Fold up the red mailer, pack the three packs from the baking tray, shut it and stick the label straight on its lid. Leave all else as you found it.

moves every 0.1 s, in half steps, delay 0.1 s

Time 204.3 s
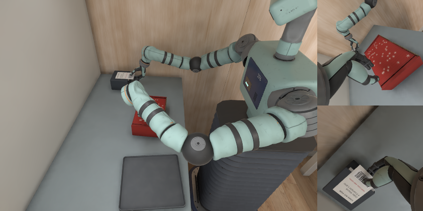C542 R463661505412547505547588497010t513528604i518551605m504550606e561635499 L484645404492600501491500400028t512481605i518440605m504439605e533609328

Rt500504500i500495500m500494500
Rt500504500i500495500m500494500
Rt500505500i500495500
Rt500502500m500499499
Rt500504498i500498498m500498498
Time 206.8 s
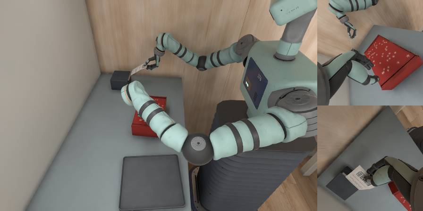C542 R485642504412547505547588497000t513534604i518543604m503542605e572638509 L484645404492600501491500400028t512481605i518440605m504439605e533609328

hold
R516496456e497512485
R528498414500502500500e495518475
R531500398e492516475
R529500397500502500500e488510477
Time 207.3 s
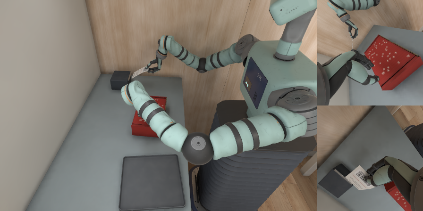C542 R488642492412547506546589497000t513534604i518543604m503542605e572640506 L484645404492600501491500400028t512481605i518440605m504439605e533609328

R528500398e484506476
R529500397
R531500398e471482491
R531500398498502499500e464474493
R529500399e456464490
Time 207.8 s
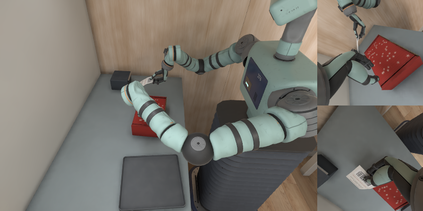C542 R496643465412546507546589497000t513534604i518543604m503542605e568640502 L484645404492600501491500400028t512481605i518440605m504439605e533609328

R529500399e453464479 L502498504
R528502401498500499500e449462473 L499502533
R527504405 L497506563
R520510417498500499500 L496510577
R514518431 L499514580500502503500
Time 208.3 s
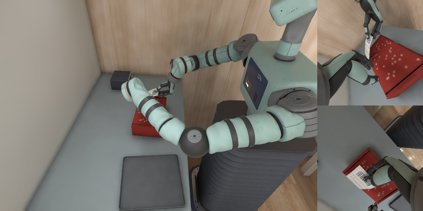C542 R503645438412546509546589496000t513534604i518543604m503542605e555631495 L483646413492600501491500400028t512481605i518440605m504439605e532609335

R512526455500500497500 L503518578
R509530479498500496500 L506518570
R509532492498498496500e519532490 L505510544
R510528498498498496500e519528493 L506502515
R507516498e511516496
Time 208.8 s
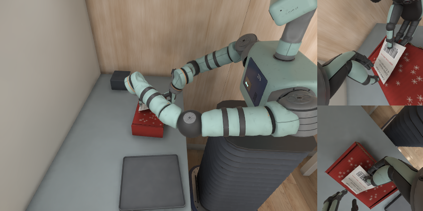C542 R505653430413549508549587495000t513534604i518543604m503542605e554635487 L483651429491600501490500400028t512481605i518440605m504439605e532609353

Re504506498
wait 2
R503496500
hold
R503496500500502500500 L503508505
R501496498500504500500 L507530516
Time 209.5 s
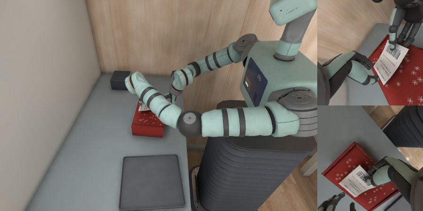C542 R505655430414550508549587495000t513534604i518543604m503542605e556637487 L483651429491600501490500400028t512481605i518440605m504439605e532609353

L509536518
R503498500500502500500 L507526511
R504496498 L503516503500500500500
L503512500
Rt500505498i499498499m500498499 L503510497
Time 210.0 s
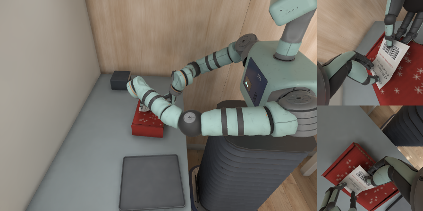C542 R505655430414550510549587494000t513534604i518543604m503542605e555637487 L484659433491600501490500400028t513481605i518440605m504439605e533613357

R503498500t501500500i500501500m500499500
Rt500499500m500501500
Rt500498500i501502500
Rt500498500i500503500m500502499 Lt501501500
Rt500497500i500504500m500503499
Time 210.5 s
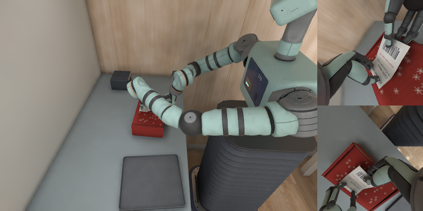C542 R506655430414550510549587494000t513532604i518544604m503544606e555637487 L484659433491600501491500400029t512481605i518440605m504439605e533613357

Rt500491500i500511500m500511499
Rt500491500i500514500m500512499
Ri499514500m501514499
Ri499510501m501509500
Ri500502501 L503508497
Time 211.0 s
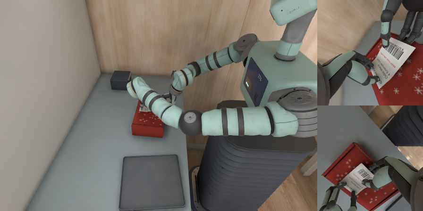C542 R505655430414550510549587494022t513523604i518558604m503558605e555637487 L484659433491600501490501400029t513481604i518440605m504439605e533613357

Ri500497501 Li499500500
hold
R503500500i500497500
Rm500503502
Rm500502502
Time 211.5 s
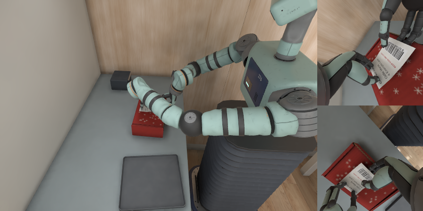C542 R506655430414550510549587494024t513522604i518558606m504559604e555637487 L484659433491600501490500400029t512481604i517440605m504439605e533613357

hold
R500502500 Li501501501
hold
R500500500m500502501 Lt502501501
hold
Rm500502501
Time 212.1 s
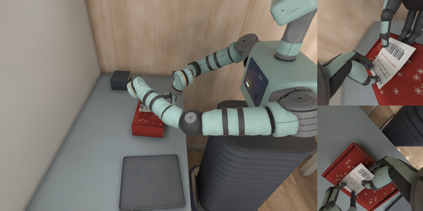C542 R506655430414550510550587494024t513522604i518558606m504558606e555637487 L484659433491600502490501400029t513482605i518441606m504439605e533613357

Rm500501500
R507500498
R520500498 Lt501501500i500499500
R531500497m500502500
R534500497
R537504497501498496500t500503501i500494500m500496501
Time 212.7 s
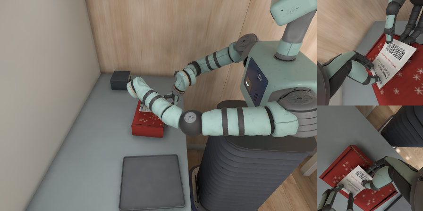C542 R509655429414550510549587494022t513522604i518558606m504556605e556637488 L484659433491600501490501400029t513481605i518440606m504439605e533613357

R539508496501498493500m500495500e494484513 Lt501501500
R542512496501498490500t500504501i500494500e494482516 Li501499500
R541518498499498489500t500501499i500498499
R528532497498498490500t500506498i500496499m500497499
R508550499t500503500i500499500m500499500
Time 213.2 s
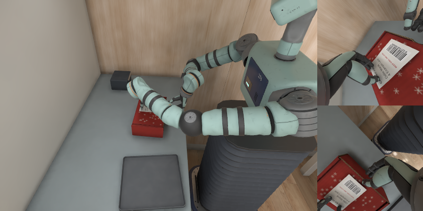C542 R520659429417555508555584495014t513525605i518551605m504552605e555634491 L484659433491600501490501400029t513481604i518440605m504439605e533613357

R492550501t500504500i500498500m500499500
R482534500t500506499i500496499m500499500
R483518502t499500500i500501500m499500500 L511508496
L528508495t500501500
R500498500 L543508492
